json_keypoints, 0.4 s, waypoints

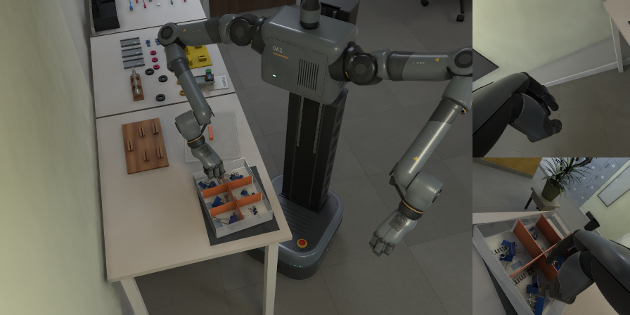R 411 -164 85, 1 0 -100, 25 97 0, 19, tips 16 22 124, 26 71 125, 6 44 74, -13 40 66. L 463 470 201, -1 -1 -100, -96 28 1, 15, tips 17 -31 123, 25 -63 125, 6 -63 125, -13 -41 67. Base. Camera 1275 521 1383, -56 -37 -74, -53 85 -3
{"right": {"points": [410.0, -163.4, 204.6, 405.8, -182.6, 84.6, 415.8, -144.6, 84.6], "thumb": [16.5, 21.9, 123.6], "index": [25.7, 71.5, 125.3], "middle": [5.6, 44.1, 74.4], "ring": [-13.1, 40.3, 66.5]}, "left": {"points": [463.6, 471.8, 320.6, 445.6, 475.3, 200.7, 479.4, 465.5, 200.5], "thumb": [17.0, -31.1, 123.3], "index": [24.9, -62.8, 124.9], "middle": [5.6, -62.7, 124.9], "ring": [-13.1, -40.6, 66.5]}, "base": [0.0, 0.0, 0.000]}

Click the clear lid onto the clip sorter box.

{"right": {"points": [410.3, -163.5, 213.5, 405.8, -182.7, 93.5, 416.0, -144.3, 93.5], "thumb": [16.6, 21.6, 123.6], "index": [25.8, 72.4, 125.3], "middle": [5.6, 44.1, 74.5], "ring": [-13.2, 40.6, 66.0]}, "left": {"points": [463.6, 471.8, 320.6, 445.6, 475.4, 200.7, 479.5, 465.5, 200.5], "thumb": [17.2, -31.1, 123.3], "index": [25.3, -63.2, 124.7], "middle": [5.6, -62.6, 124.9], "ring": [-13.3, -40.6, 66.6]}}
